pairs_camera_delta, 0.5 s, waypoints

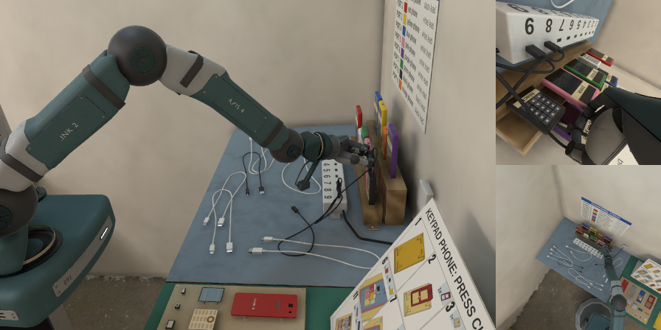R 303 -12 937, 94 31 -13, 25 -41 88, 0, tips 18 35 107, 19 55 109, 6 45 63. Base. Camera 606, -11 -88 -46

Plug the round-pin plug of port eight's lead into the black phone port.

position x=+1 y=+8 z=+2 grip=+1 thumb thumb_x=+3 thumb_y=+20 thumb_z=-12 index index_x=+4 index_y=-19 index_z=-13 middle middle_x=+0 middle_y=+0 middle_z=+0 | base forward=+0 left=+0 turn_left=+0.0
